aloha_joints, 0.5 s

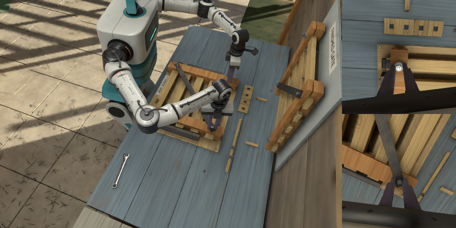R joints 81 50 -77 92 84 -96 -59, 501 -285 85, 0 0 -100, 99 17 0, 21. L joints 85 11 -81 66 82 -95 58, 549 51 86, 0 -1 -100, 6 -100 1, 21. Torso joints 360. Base. Camera 453 -920 1023, -13 57 -81, 97 23 0
[1.480, 0.197, -1.411, 1.154, 1.431, -1.658, 1.006, 0.16, 1.408, 0.871, -1.344, 1.602, 1.468, -1.675, -1.027, 0.16, 0.360, 0.000, 0.000, 0.000]

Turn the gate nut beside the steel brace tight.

[1.460, 0.192, -1.372, 1.145, 1.403, -1.683, 2.058, 0.16, 1.431, 0.872, -1.373, 1.600, 1.484, -1.665, -2.085, 0.16, 0.359, 0.000, 0.000, 0.000]
